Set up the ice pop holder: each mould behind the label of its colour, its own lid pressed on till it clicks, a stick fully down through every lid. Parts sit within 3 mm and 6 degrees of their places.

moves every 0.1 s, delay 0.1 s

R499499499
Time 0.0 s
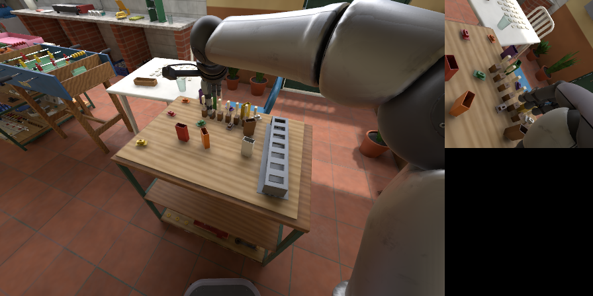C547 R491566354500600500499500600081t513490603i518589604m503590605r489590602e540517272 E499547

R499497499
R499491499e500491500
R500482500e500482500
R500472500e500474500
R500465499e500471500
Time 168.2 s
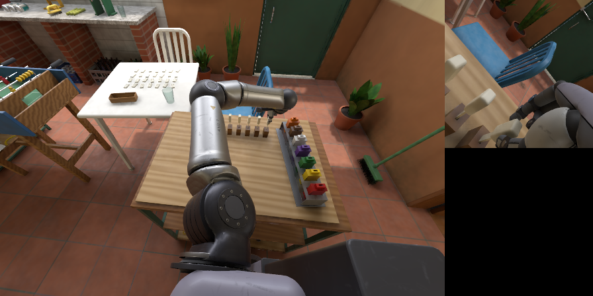C552 R553631393500600501511500599008t513524604i513553605m506536562r492533556e490565339 E415552

Rt500499500i500498500
Rt500505499i501494498m500500499r500500499
R499497499t501512497i502488496m500500497r500500498
R499487499t502517495i503485494r500500497
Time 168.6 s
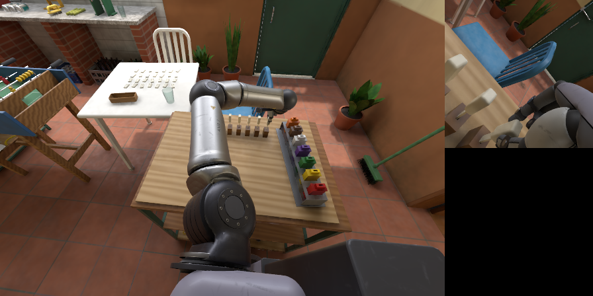C552 R553631393500600500511500599007t513524604i513550605m506537561r492534555e490565339 E415552

R500474499m500500497
R501457497499502500500t502517495i503484494m500500497r500500498
R502446492499504500500i502484494r500500498
R506447478500509500500m500500497r500500498
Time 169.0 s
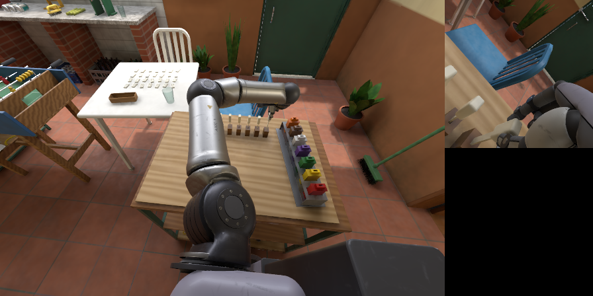C552 R554621392500600500512500599006t513525604i515550605m506537557r492534552e487564338 E415552

R511455464500514500500r500500498
R515466456500519500500
R515474454500522500500m500500498r500500498
R515480454500524501500
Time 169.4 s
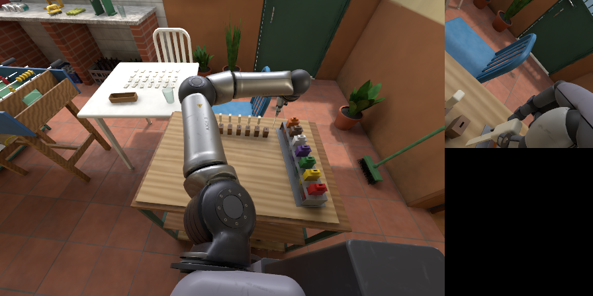C552 R558609381500600500529500596006t513525604i514550605m506537555r492534550e483561337 E415552

R515484454500525501500
R516486454500525500500m500501499r500501499
R516487454500525500500
R516487454500525500500
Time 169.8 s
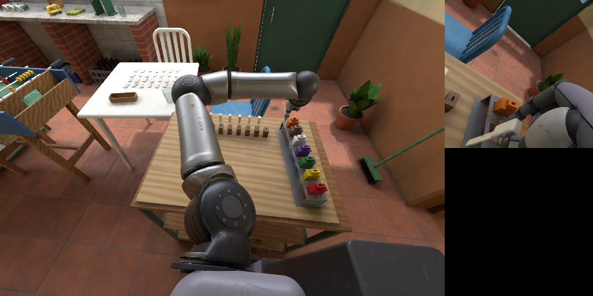C552 R563604367499600501553500585006t513525604i514550605m506538553r492534548e480561336 E415552

R515488454500525500500
R515488453500525500500t503516495m500500499r500501499
R515489453500525500500
R516489453500525500500
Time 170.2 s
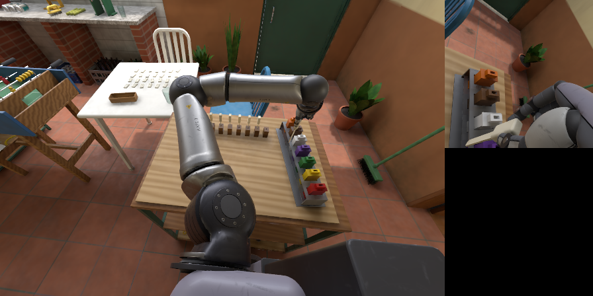C552 R568601353499600501574500567006t513525604i514550605m506538553r492535547e479561336 E415552

R516489454500525500500
R516490454500526500500
R516490453500526500500
R515491453500525500500
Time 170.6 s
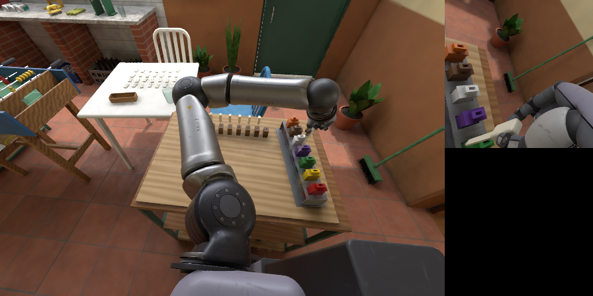C552 R573598339499600502590500544006t514525604i514550605m506538552r492535547e481562337 E415552

R516492453500525500500
R516494453500525500500
R516496452500525500500
R516500452500522500500
